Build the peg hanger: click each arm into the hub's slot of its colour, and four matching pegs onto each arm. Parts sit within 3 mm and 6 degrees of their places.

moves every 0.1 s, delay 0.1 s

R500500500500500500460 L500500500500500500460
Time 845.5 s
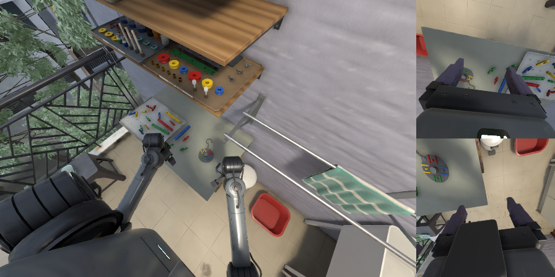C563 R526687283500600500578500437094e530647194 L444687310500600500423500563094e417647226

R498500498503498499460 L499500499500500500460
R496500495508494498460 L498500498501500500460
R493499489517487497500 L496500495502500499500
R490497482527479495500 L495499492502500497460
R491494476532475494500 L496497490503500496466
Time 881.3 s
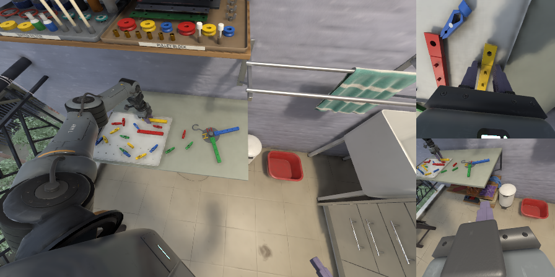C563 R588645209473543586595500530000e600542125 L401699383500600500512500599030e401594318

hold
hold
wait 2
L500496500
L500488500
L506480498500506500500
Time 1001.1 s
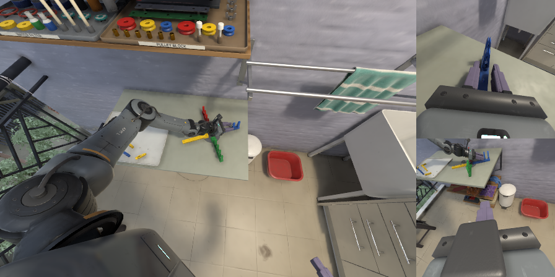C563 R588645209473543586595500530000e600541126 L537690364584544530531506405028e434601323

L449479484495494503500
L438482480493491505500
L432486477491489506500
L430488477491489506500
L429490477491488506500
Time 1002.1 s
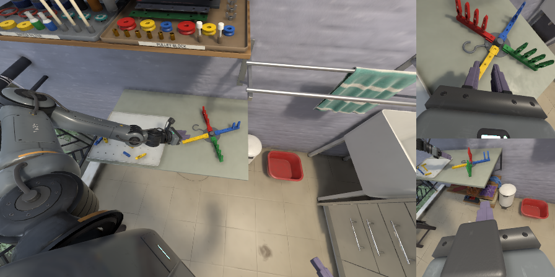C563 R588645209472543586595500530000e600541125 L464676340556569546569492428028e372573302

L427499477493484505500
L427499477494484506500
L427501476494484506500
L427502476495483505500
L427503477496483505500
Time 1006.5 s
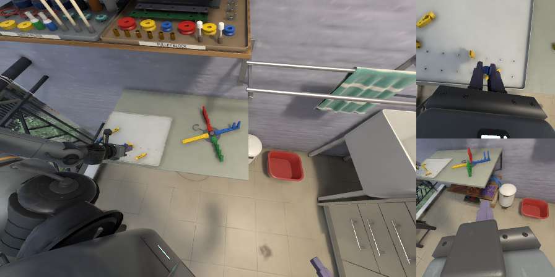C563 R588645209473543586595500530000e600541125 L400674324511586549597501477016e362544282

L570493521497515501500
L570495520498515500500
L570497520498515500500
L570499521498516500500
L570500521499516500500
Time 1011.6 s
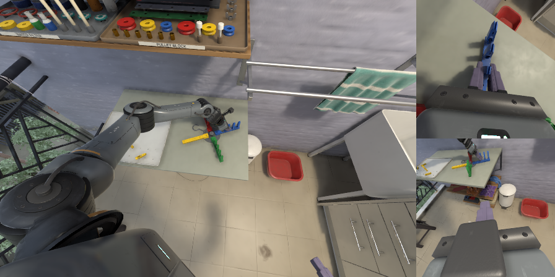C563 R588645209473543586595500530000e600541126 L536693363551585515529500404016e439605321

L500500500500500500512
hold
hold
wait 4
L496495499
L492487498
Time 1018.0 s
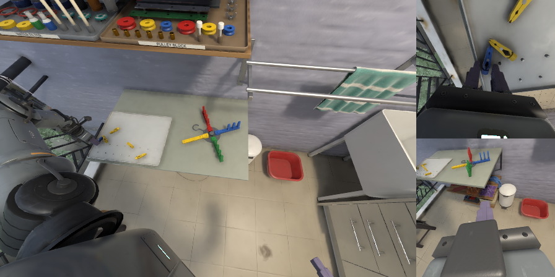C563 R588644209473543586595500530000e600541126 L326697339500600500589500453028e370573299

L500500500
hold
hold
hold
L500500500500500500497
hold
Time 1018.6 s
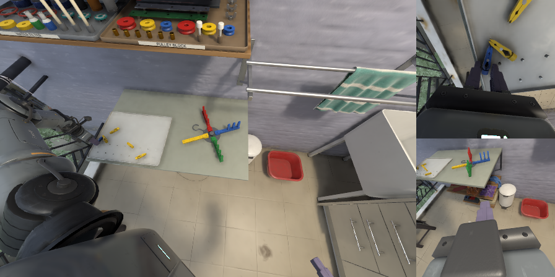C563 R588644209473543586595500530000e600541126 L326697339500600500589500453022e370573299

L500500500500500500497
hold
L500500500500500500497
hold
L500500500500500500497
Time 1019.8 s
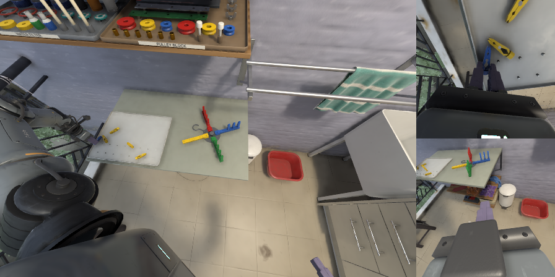C563 R588644209473543586595500530000e600541126 L327693337500600500589500454016e367568296

L525494481
L526501480
L520509485
L512514492
L505513496
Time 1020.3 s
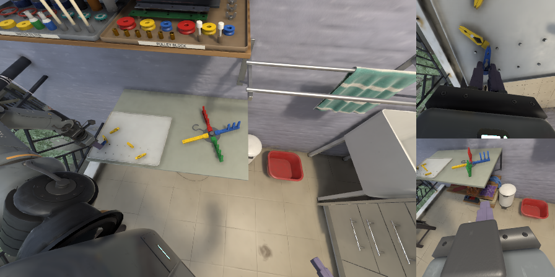C563 R588644209473543586595500530000e600541126 L338694329500600500589500454016e365561292

L501509499
L500504500
hold
hold
L501500500
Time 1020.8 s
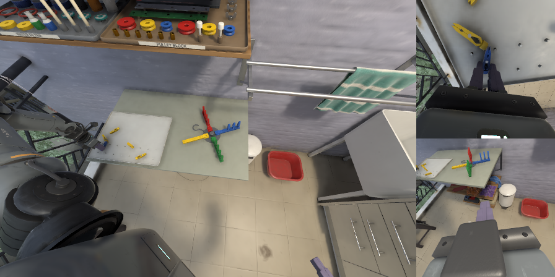C563 R588644209473543586595500530000e600541126 L339696329500600500589500453016e365563293

hold
hold
L499500500
L499500500500500500512
hold
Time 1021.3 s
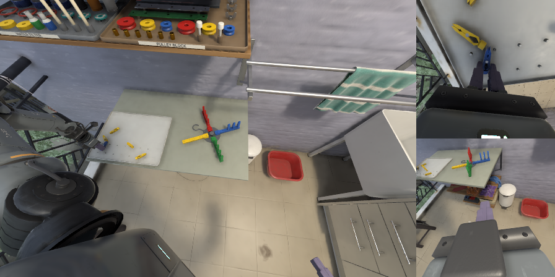C563 R588644209473543586595500530000e600541126 L339696329500600500589500453016e365562293

hold
hold
hold
hold
hold
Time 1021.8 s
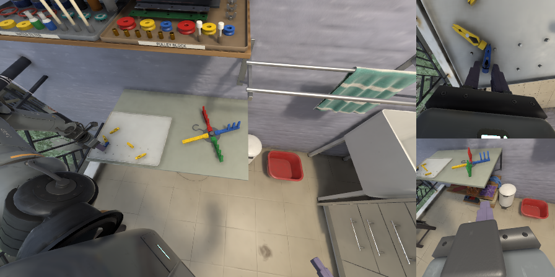C563 R588644209473543586595500530000e600541126 L339696329500600500588500453028e365563293

L501497501
L501493502
L500492504492500505500
L501492505481500511500
L504493506476500513500
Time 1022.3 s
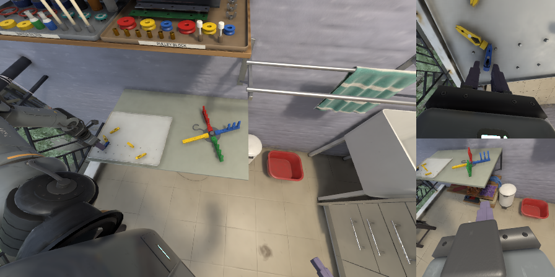C563 R588644209473543586595500530000e601541126 L339693330492599487588501453028e367565296

L504494505476500513500
L504496503480500510500
L505498501487500505500
L503499500494500503500
hold
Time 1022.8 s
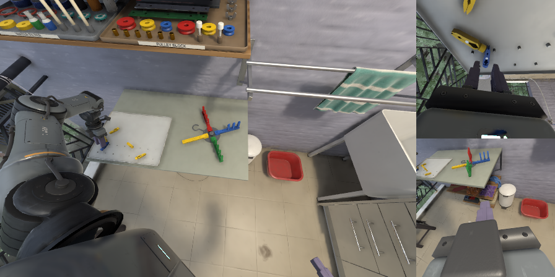C563 R588644209473543586595500530000e600541126 L341690332478589459588500453028e380583307

hold
hold
hold
hold
L500501500499499500500
L500506499499497500500
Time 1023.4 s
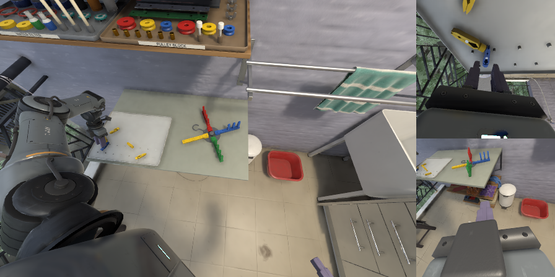C563 R588644209473543586595500530000e600541126 L341691332478588458589500454028e381584308

L499511497500496500500
L498514495500496500500
L497513494
L498510496500499500500
L499505498
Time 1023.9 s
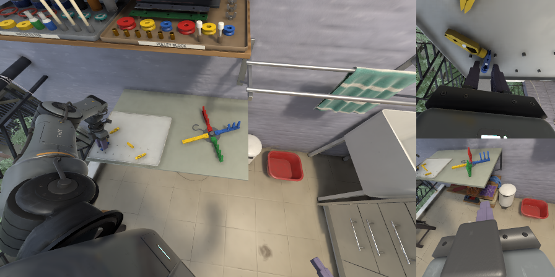C563 R588644209473543586595500530000e600541126 L340697330480588457591500459028e384591308

L500502500
hold
L499500500
hold
L500500500500500500472
hold
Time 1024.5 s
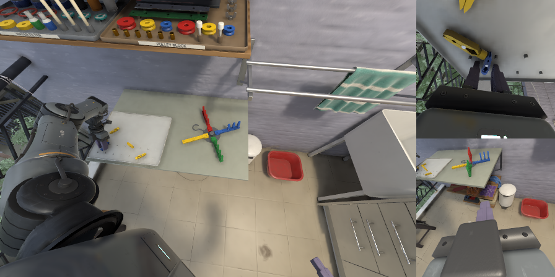C563 R588644209473543586595500530000e600541126 L340697330480588457591500459028e384592308

hold
hold
hold
hold
L500499500
L500493500
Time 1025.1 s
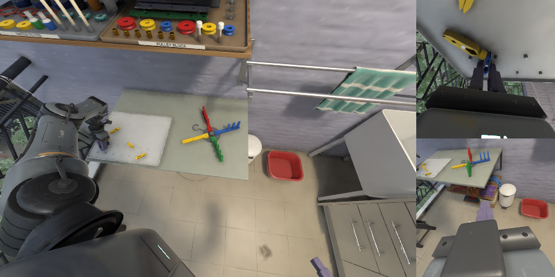C563 R588644209473543586595500530000e600541126 L340697330480588457591500459015e384591308

L501484500
L509473502501501497500
L522466504501502494500
L543470507503503489500
L564479510505504483500
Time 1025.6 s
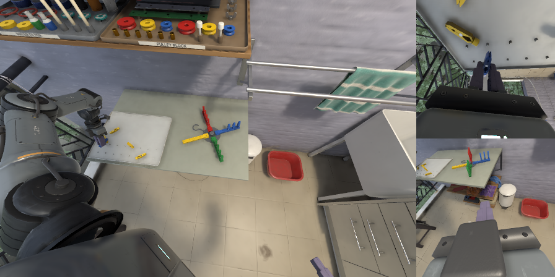C563 R588644209473543586595500530000e600541126 L354683332490592461589491455015e374574304

L574485511506506481500
L577489511506506481500
L577492512507506481500
L578494513508507480500
L577496513510507481500
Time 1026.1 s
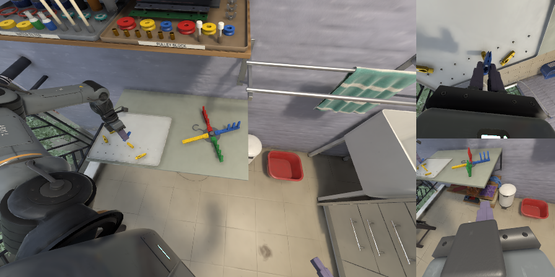C563 R588644209473543586595500530000e600541126 L391677338515595472577471443015e370565299

L578496513510506481500
L578497513511506482500
L578498513512506483500
L578499512512506483500
L578500513513506483500
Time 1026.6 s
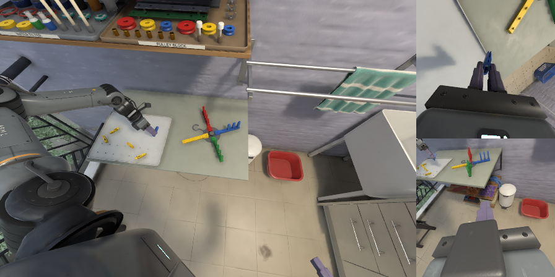C563 R588644209473543586595500530000e600541126 L437676346546588490556463426015e371567301

L577500514514505483500
L577501513515505484500
L577502513515505485500
L577503513516504485500e525526519
L576504513516504486500
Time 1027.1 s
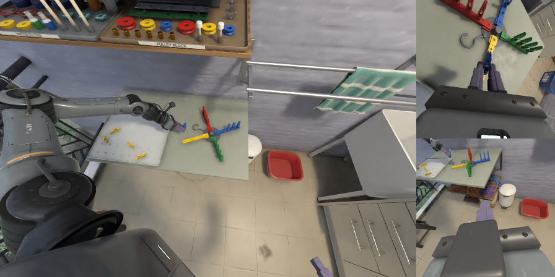C563 R588644209473543586595500530000e600541126 L479676353569572508538473412015e381579309

L576504514517503486500
L576508513517502487500
L574510512517502488500
L568513511516501489500
L557516509514500491500
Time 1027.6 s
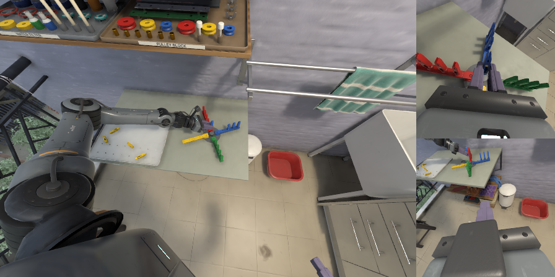C563 R588644209473543586595500530000e600541126 L514679359582553522531491405015e402598316

L540520506511500494500
L524522503507500496500
L510518501
L502512500
L500506500
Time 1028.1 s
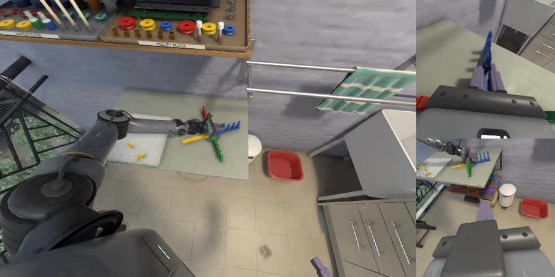C563 R588644209473543586595500530000e600541126 L526688361586544527530499405015e414609315

hold
hold
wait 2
L500502500501501500500
L500504499
L500505499501501500500
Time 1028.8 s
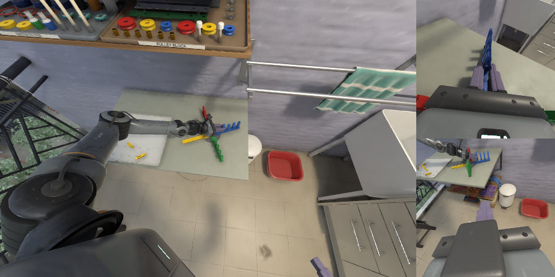C563 R588644209473543586595500530000e600541126 L526689361586544527530500404015e414610315

L500505499
L500505500
L500504500
hold
hold
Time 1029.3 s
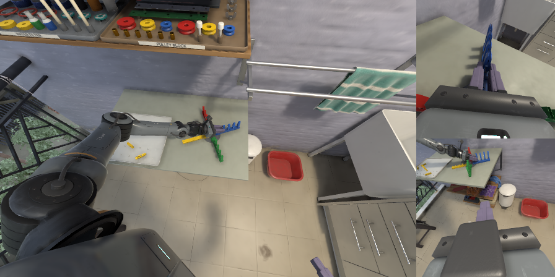C563 R588644209473543586595500530000e600541126 L527691361586544526529501404015e416611315

hold
L499507500
L499513500
L498515499
L498517498
L497518498499499504500
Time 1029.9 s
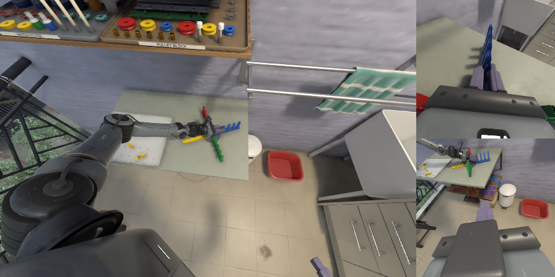C563 R588645209473543586595500530000e601541125 L527692361588541526528501404015e417613313

L497516499
L498510499
L499503499
L499502499
hold
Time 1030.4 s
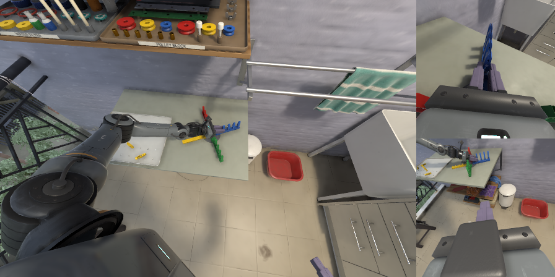C563 R588644209473543586595500530000e600541126 L527692361586543527529501404015e416612314

hold
L499502499499500501513
hold
hold
hold
L499499500
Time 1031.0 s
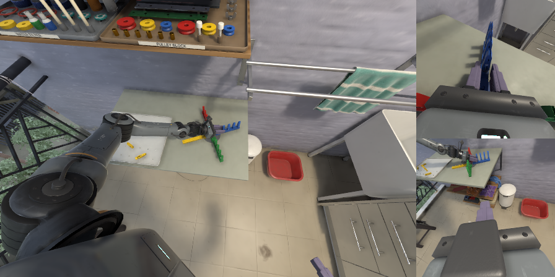C563 R588644209473543586595500530000e600541126 L526693360586544526529501404028e416612314

L494495499
L484491495500500501500
L469485490498500504500
L456481486495500509500
L444481483491500515500
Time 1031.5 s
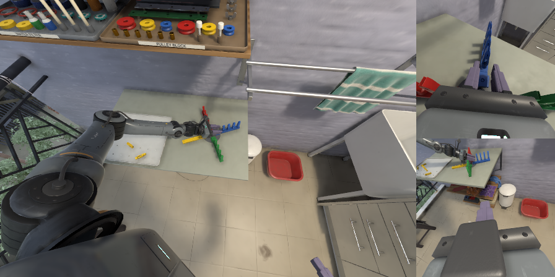C563 R588644209473543586595500530000e600541126 L514686356582551525529499404028e403602315

L436486479489500520500
L431491476488499523500
L430495475487499525500
L430496476486499526500
L429497476487498526500
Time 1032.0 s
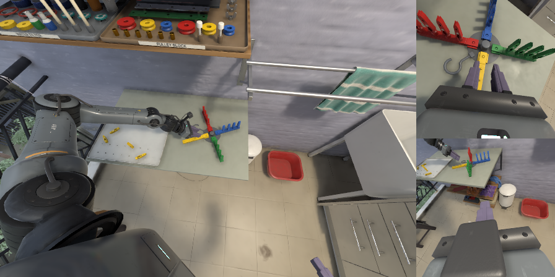C563 R588644209472543586595500530000e600541126 L481682345556582513533492406028e383581311

L427499475487498527500
L427500475487497528500
L427501476488497528500
L427502475489497528500
L426504474490497529500
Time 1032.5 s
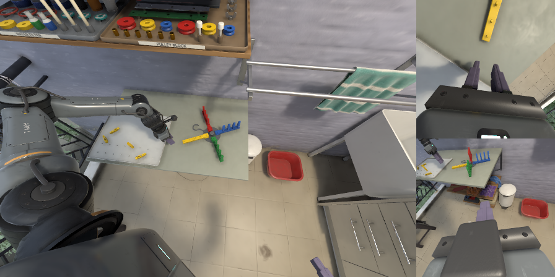C563 R588644209473543586595500530000e600541126 L437681330505600492544490411028e378574307

L428506475490497529500
L435509477491498526500
L443512480493498522500
L457514484495499516500
L472514489497499510500e507507505
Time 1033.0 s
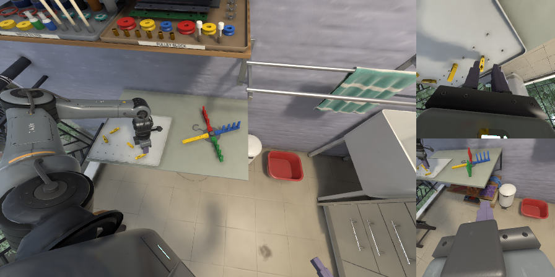C563 R588644209473543586595500530000e600541126 L406686319466591478550498413028e380578308

L485512494499500506500
L494508499
L498504499
hold
L500500500
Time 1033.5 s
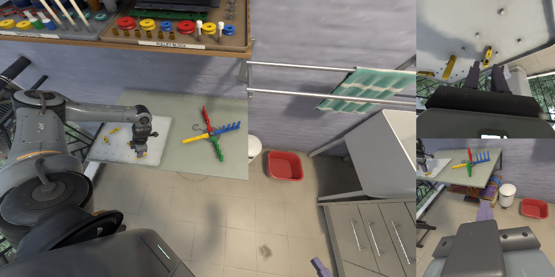C563 R588644209473543586595500530000e600541126 L400690317459588477550500413028e381579310

hold
hold
L498506498
L496511497500499500500
L495514496
L495513496
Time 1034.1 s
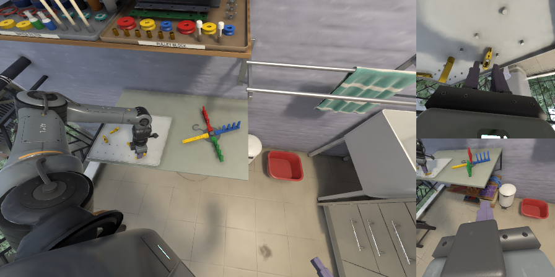C563 R588644209473543586595500530000e600541126 L399694316459588476551500414028e382581310

L496510497
L498505499
L499502499
hold
hold
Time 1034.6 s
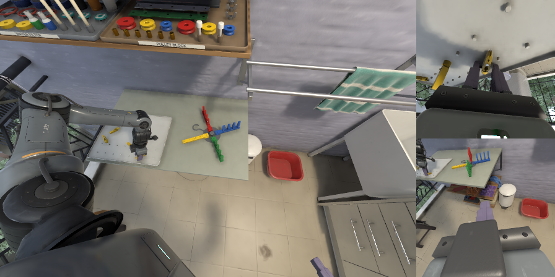C563 R588644209473543586595500530000e600541126 L397697315460588476551500414028e382582310

hold
L500500500500500500472
hold
hold
hold
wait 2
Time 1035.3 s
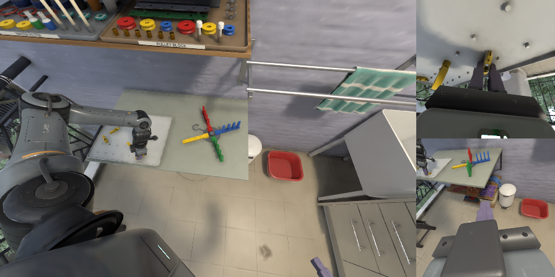C563 R588644209473543586595500530000e600541126 L397697315460588476551500414015e382582310

L500498500
L500491500
L504483502500500498500
L521475508503501490500
L541470515506502481500
L558475522508502472500
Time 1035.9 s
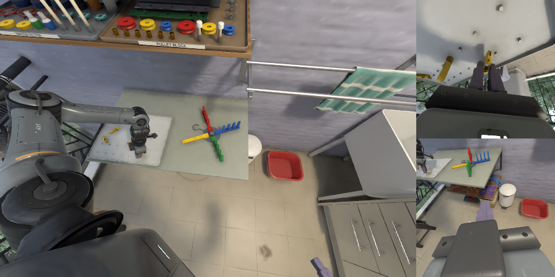C563 R588644209473543586595500530000e600541126 L404688317469593480550498413015e376574306

L570483526510503466500
L575488527512504464500
L577491528514504464500
L577494529515503464500
L576496529516502464500
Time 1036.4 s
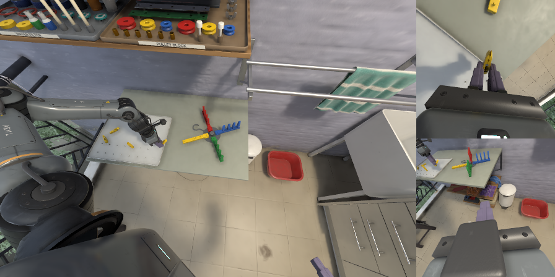C563 R588644209473543586595500530000e600541126 L447680333535593503538489408015e371568301

L576498529517502464500
L574501528518502465500
L566506525517501469500e530541521
L555511521515500474500e535543520
L537515514511500482500e531540513
